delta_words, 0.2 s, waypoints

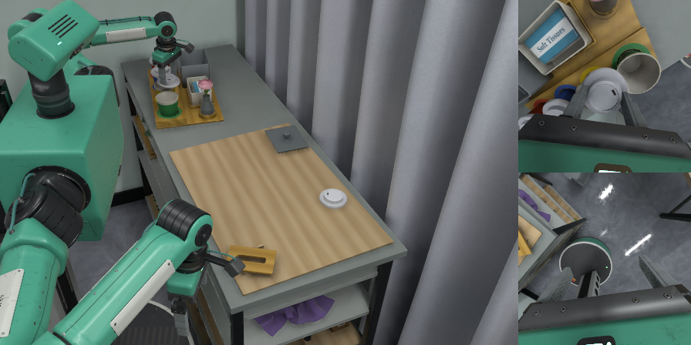R -120 820 621, -1 100 0, -19 0 -98, 110. L -324 932 1713, -5 99 9, -49 5 -87, 54. Base. Camera 1080, 0 63 78, 100 -1 0

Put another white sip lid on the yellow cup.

R right 0 tipaway 0 L left 13 down 10 away 20 tipaway 4 tipleft 3 close 1 B500500500
